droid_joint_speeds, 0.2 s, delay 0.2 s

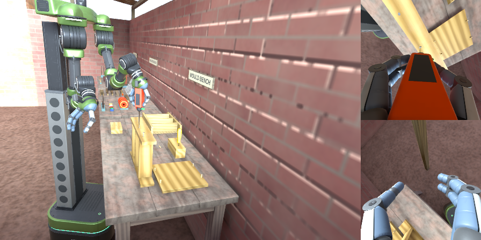R joints 55 -12 138 0 -69 135, 262 -589 359, -14 -59 -80, -92 37 -11, 70, tips 0 -44 146, 12 42 147, -12 43 147. L joints -57 39 87 -26 -92 -147, 459 -275 411, 2 -1 -100, 96 -27 2, 35, tips 0 26 144, 12 -27 145, -12 -27 146. Torso joints 749. Base. Camera 723 -1503 745, -2 95 -31, 100 5 8

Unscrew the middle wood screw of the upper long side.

[0.00, 0.00, 0.00, 0.00, 0.00, 0.00, 0.45, 0.000, 0.000, 0.000, 0.000, 0.000, 0.000, 0.000, 0.000, 0.000, 0.00, 0.00, 0.01, 0.00, -0.01, 0.00, 0.84, 0.000, 0.000, 0.000, 0.000, 0.000, 0.000, 0.000, 0.000, 0.000, 0.000, 0.000, 0.000, 0.00]
